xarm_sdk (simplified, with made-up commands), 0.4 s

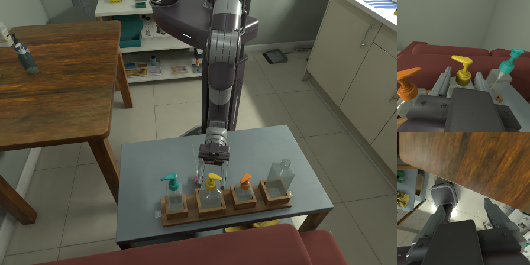R 345 -406 369, 0 0 -100, 0 -100 0, 94. L 452 510 139, 76 63 -17, 63 -77 -1, 57. Camera 765 790 789, -48 -51 -72, -73 68 0
right.set_servo_cartesian([344.7, -405.9, 369.4, -180.0, 0.1, 0.0])
right.set_gripper_position(850)
left.set_servo_cartesian([451.6, 510.5, 138.5, -176.3, -80.3, 35.7])
left.set_gripper_position(514)

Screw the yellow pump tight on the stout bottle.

right.set_servo_cartesian([344.8, -405.7, 369.5, -180.0, 0.1, 0.0])
left.set_servo_cartesian([452.4, 511.3, 138.8, -179.5, -72.4, 38.9])
left.set_gripper_position(849)
